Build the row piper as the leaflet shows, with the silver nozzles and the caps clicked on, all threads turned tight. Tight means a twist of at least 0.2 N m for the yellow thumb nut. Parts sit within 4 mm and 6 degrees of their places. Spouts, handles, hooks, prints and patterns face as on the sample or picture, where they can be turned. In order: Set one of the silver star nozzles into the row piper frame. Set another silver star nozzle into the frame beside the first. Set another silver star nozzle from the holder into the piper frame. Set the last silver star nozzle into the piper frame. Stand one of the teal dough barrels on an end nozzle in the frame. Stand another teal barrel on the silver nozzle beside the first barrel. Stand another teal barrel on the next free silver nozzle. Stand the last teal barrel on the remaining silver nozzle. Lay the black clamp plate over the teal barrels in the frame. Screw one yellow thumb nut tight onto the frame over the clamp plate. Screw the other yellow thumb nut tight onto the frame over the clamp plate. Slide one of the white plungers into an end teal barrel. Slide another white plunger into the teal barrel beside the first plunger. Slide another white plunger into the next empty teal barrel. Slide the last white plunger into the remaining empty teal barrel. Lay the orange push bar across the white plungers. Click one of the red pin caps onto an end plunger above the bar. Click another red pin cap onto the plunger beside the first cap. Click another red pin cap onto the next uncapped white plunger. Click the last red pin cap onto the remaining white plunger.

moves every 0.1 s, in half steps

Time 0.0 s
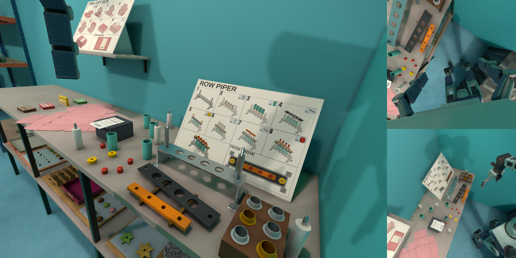C522 R463510290500600500522500402138e383409275

hold
B501500503
B505500512
B509500523
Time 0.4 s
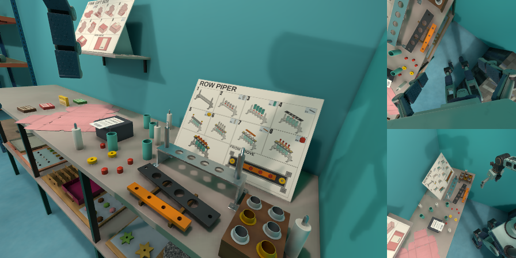C522 R464510292500600500524500403138e383409275

B514500535
B518501545
B521501554
B524502562
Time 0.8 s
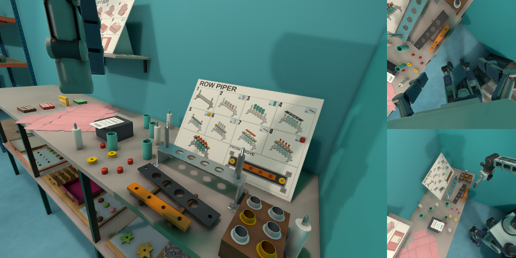C522 R467510308500600500536500407138e389409281

B527502569
B528502573
B530502577
B530502577
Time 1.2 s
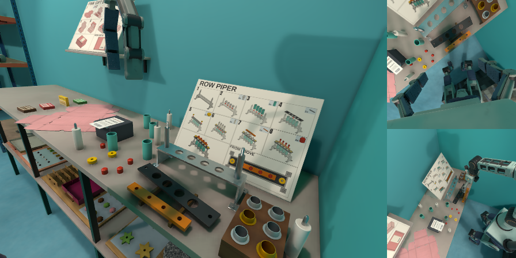C522 R467510335500600499556500417138e397409291

B530502576
B529502575
B527502570
B525502564
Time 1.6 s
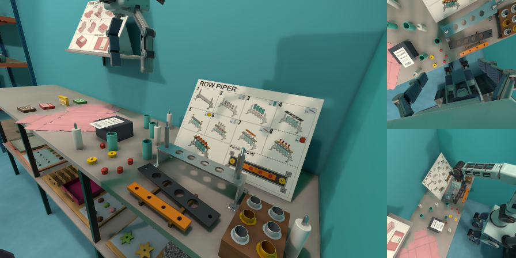C522 R461510364500600499575500434138e403409303

B522501556
B519501548
B514501538
B510500527
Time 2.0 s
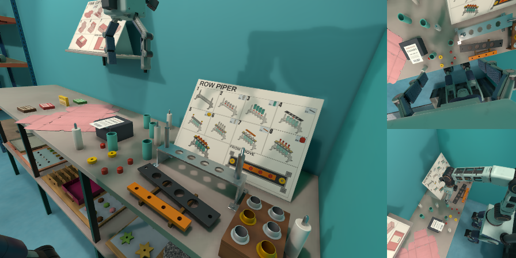C522 R454510379500600499583500443138e405409312

B506500515
hold
hold
hold
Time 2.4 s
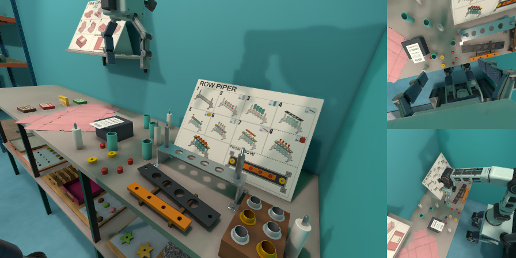C522 R453510381500600499584500446138e406409314

hold
hold
hold
R514506491500506500460
R530514482500514500460
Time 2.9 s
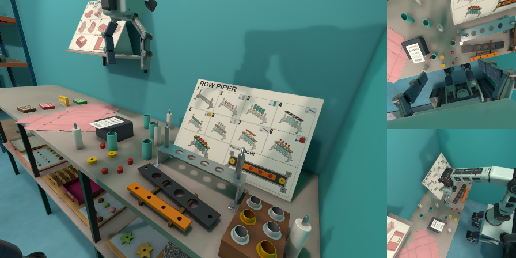C522 R454511380500600499583500444137e406409314

R550524470500524500460
R567530461500530500460
R577534455500534500460
R580536452500538500460
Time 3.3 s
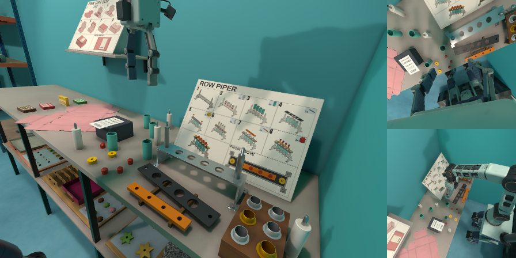C522 R467517372499600499569500428087e410410317

R580536452501538498460
R580536452501536498466
R581536451500538500500
R580536452498538499500
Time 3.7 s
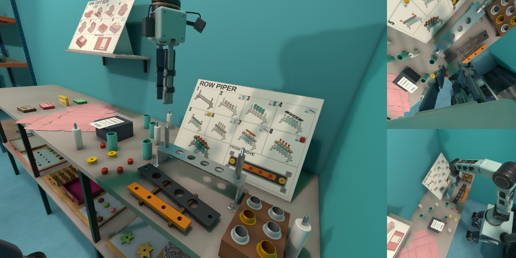C522 R485525362499600500546501411039e419413323

R580536452499536497500
R580536452501536498500
R580536452501538498500
R580536452499538497500
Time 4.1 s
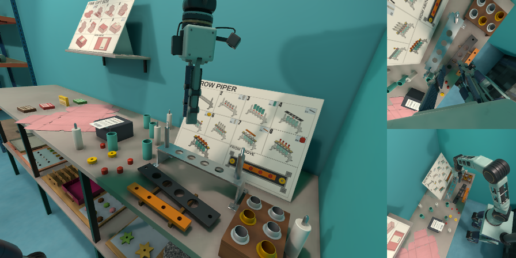C522 R503533351499600500518500402039e430419328

R579536454499536497500
R580536452501536498500
R580538452500536500500
R580538452500538500500
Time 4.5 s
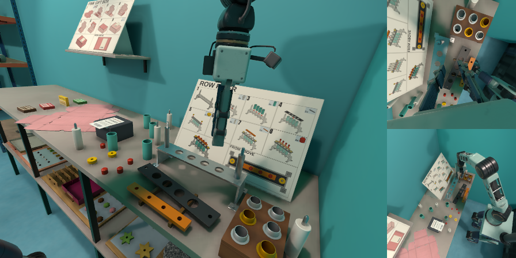C522 R520541341499600500491500400039e445428331

R579544454499538497500
R574548456499536497500
R568554459501536498500
R564560462501536498500
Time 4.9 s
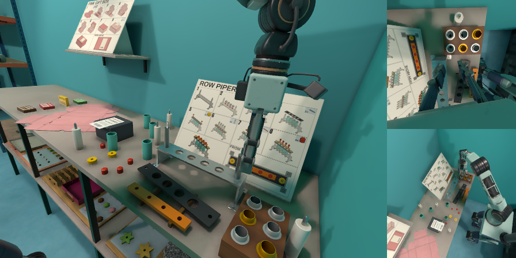C522 R536552331499600500463500407039e459440332

R546558473499530497500
R528550486499522497500
R514534496499514497500
R505522496501510498500
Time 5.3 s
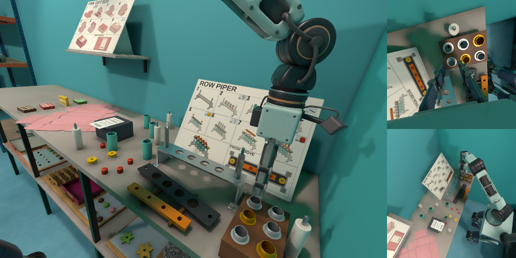C522 R544563327499600500447499415039e467450332

R501510498
R500504500501502498500
hold
R499502502
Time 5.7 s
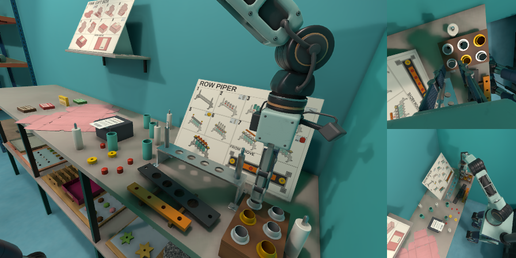C522 R544564326500600500445500417039e467451331

hold
R500500500
hold
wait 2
R497514501
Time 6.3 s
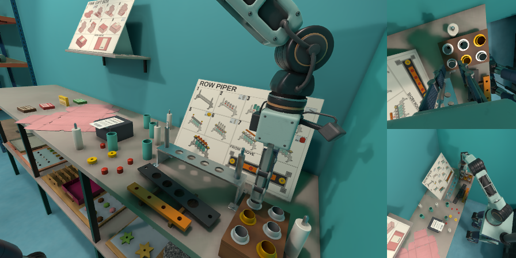C522 R544565326500600500445500417039e467451331

R495526502
R496532503
R500528500
R500520500
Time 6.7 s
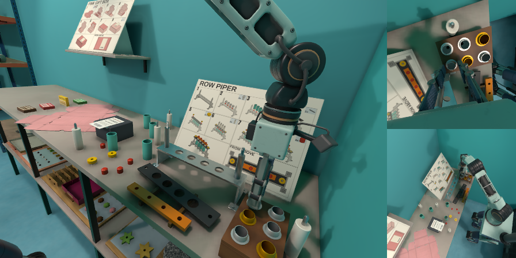C522 R543571327500600500445500417039e469453332

R500512500
R500506500
R500504500
hold
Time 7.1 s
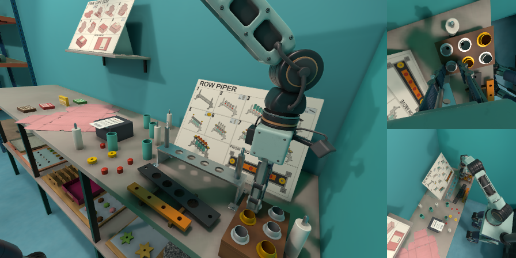C522 R543572327500600500445500417039e469454332

R499500502500500500484
hold
R500500500
hold
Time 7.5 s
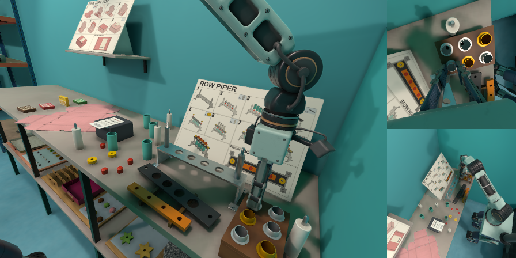C522 R543572327500600500445500417027e469454332

R500498500
R500484500
R500466500500500500495
R500452500
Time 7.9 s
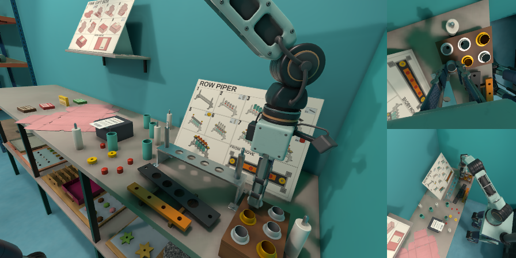C522 R543569327500600500445500417026e468452332

R500446500
R499436502e479474505
R495426504
R490412515
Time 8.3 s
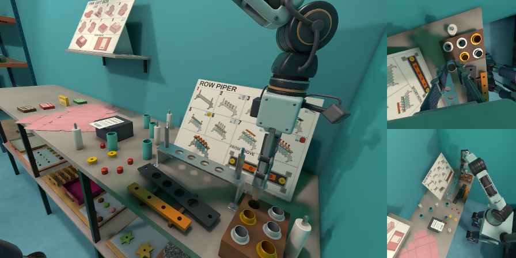C522 R543557327500600500445501417026e464446332

R482408524
R475414539
R467424553
R459444564
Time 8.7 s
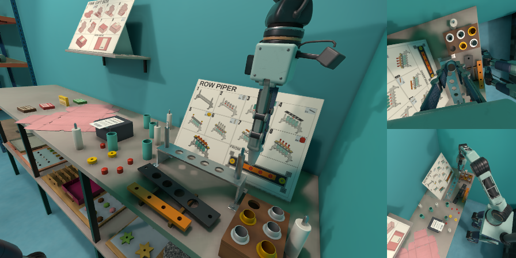C522 R539538334501600500445501417026e454436334

R455466571
R457500568
R465534556
R475566541
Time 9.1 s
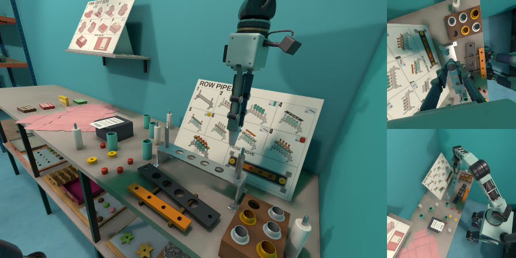C522 R529535350500600500445500417026e447433339

R483584527
R490580515
R496564507
R500542500
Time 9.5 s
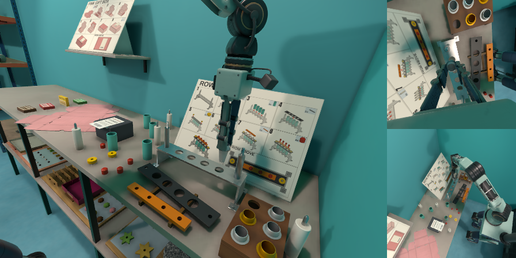C522 R526552354500600500445500417026e450439343

R500526500
R500514500
R500508500
R500504500
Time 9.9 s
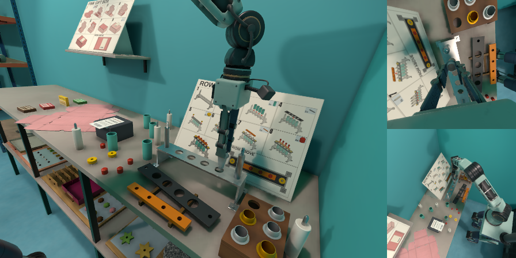C522 R526556354500600500445500417026e451440344

hold
hold
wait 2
R497510501
R495522502
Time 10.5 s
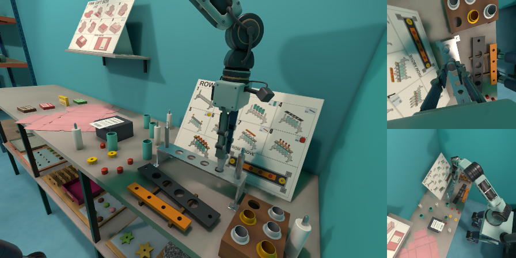C522 R526558354500600500445500417026e451440344

R496532500
R498534499
R500536500
R500534500
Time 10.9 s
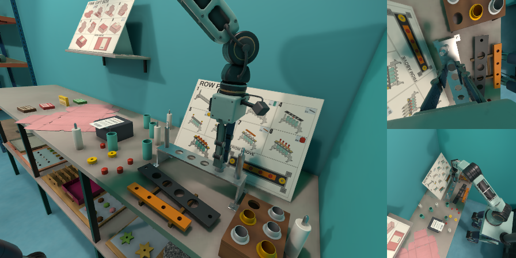C522 R525565354500600500445500417026e453444345

R500524500
R500514500
R500508500
R500504500
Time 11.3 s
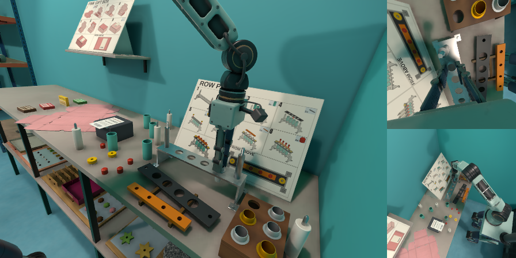C522 R525568354500600500445500417026e455446345

hold
hold
R500500500500500500512
hold
hold
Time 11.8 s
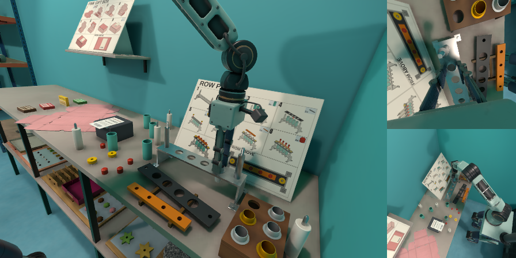C522 R525568354500600500445500417039e455446345

hold
R500492500
R500476500
R499452497
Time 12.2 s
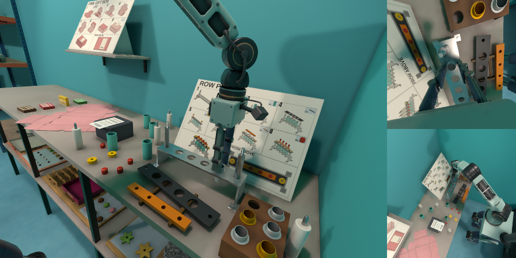C522 R525566354500600500445500417039e454444345

R499430493
R502418480
R502418462
R505436441
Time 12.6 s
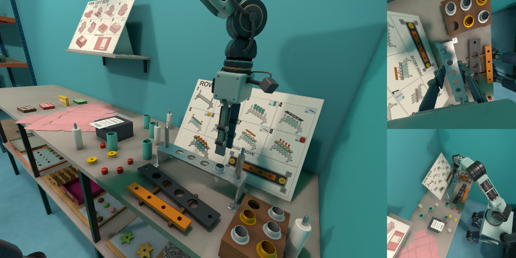C522 R525550349501600500445501417039e449436340

R506464421
R509494412
R510518405e520502475
R509534407e527510476
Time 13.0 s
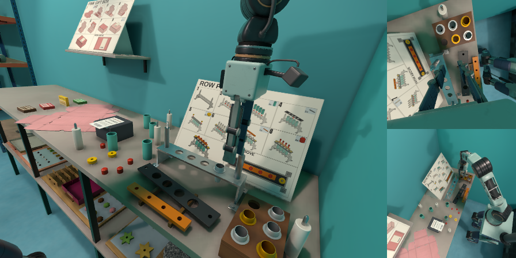C522 R527546333500600501445501417039e450433333

R507544411
R507546415
R506548421
R506544438
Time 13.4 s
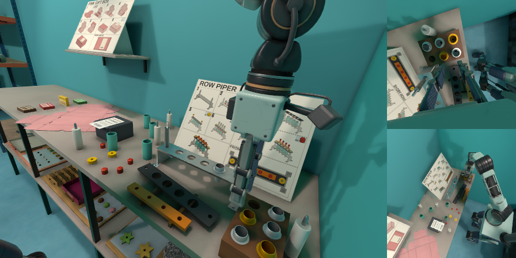C522 R528557312500600501445500417039e458436326

R504540459
R502532479
R500520491
R500512496
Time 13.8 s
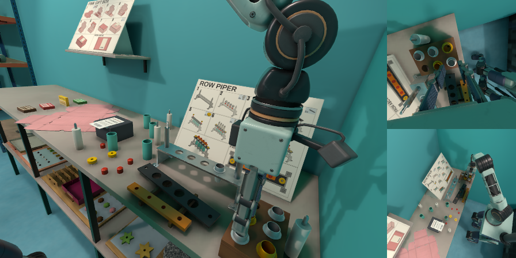C522 R529564306500600501445500417039e462439324

R501506498
R500504500
hold
hold
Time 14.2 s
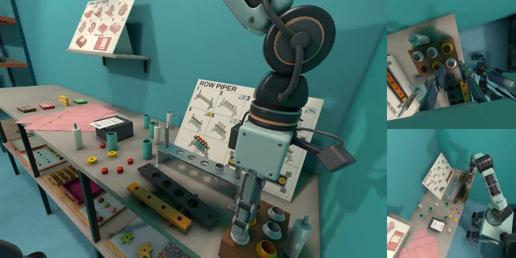C522 R529565306500600500445500417039e462440324

hold
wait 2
R500514500
R502526501
R502530501
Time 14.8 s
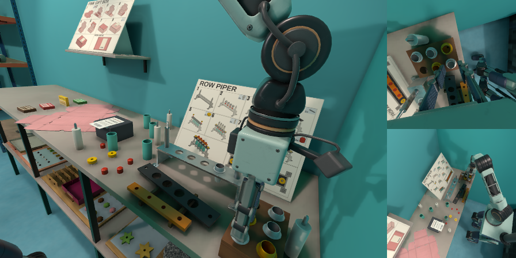C522 R529567306500600500445500417039e463441324

R502528501
R500520500
R500512500
R500506500
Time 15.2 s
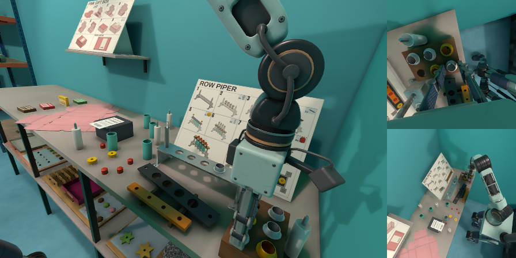C522 R529572306500600500445500417039e465444324

R500504500
hold
hold
R500500500500500500485
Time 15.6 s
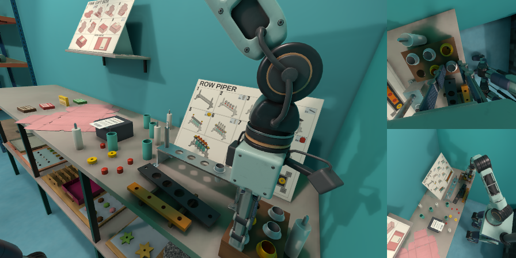C522 R529573306500600500445500417039e466444324

hold
hold
hold
R500500500500500500494
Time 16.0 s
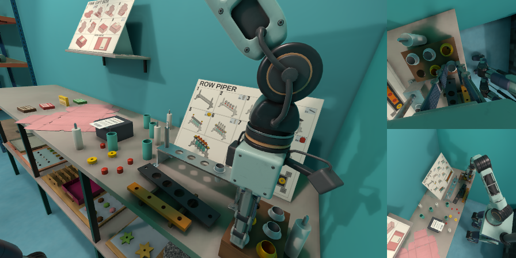C522 R529573306500600500445500417027e466444324

hold
R500498500
R500482500
R500464500
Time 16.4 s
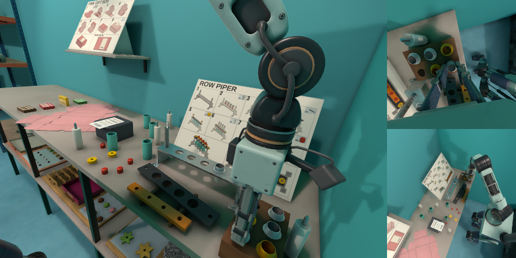C522 R529570306500600500445500417026e465443324

R498452499
R498446504
R493444521
R489448542
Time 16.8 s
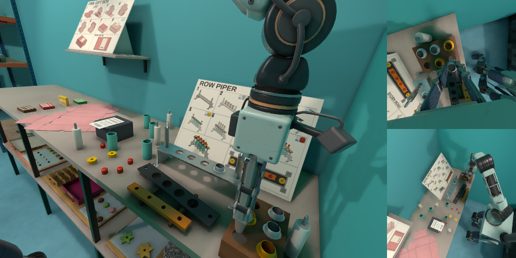C522 R529560308500600500445501417026e460437324

R481462569
R478478588
R475488598
R473494601
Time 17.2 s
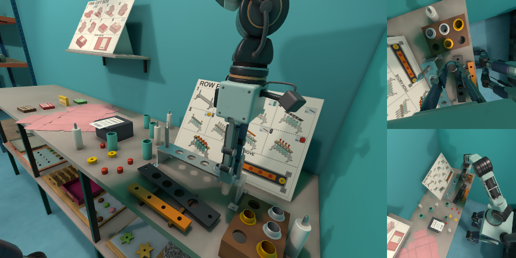C522 R523554328500600500445500417026e452433332

R473498601
R473498604
R475498598
R476500591
